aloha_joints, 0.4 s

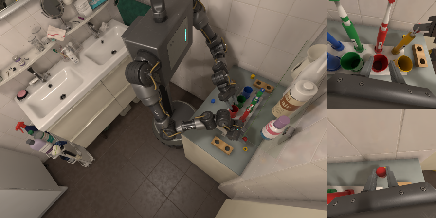R joints 18 16 -33 102 11 -72 27, 611 -192 120, 70 -2 -71, -3 -100 0, 25. L joints 28 15 -65 111 -4 -80 54, 490 -7 125, 63 -24 -74, -35 -94 1, 44. Torso joints 883. Base. Camera 470 -590 1093, -34 34 -88, 87 47 -16
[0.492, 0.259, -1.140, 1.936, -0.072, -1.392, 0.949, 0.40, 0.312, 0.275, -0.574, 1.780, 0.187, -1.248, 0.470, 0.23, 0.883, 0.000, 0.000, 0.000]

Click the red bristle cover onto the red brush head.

[0.213, 0.326, -0.795, 2.103, -0.125, -1.445, 0.745, 0.40, 0.417, 0.226, -0.704, 1.948, 0.223, -1.479, 0.438, 0.13, 0.883, 0.000, 0.000, 0.000]
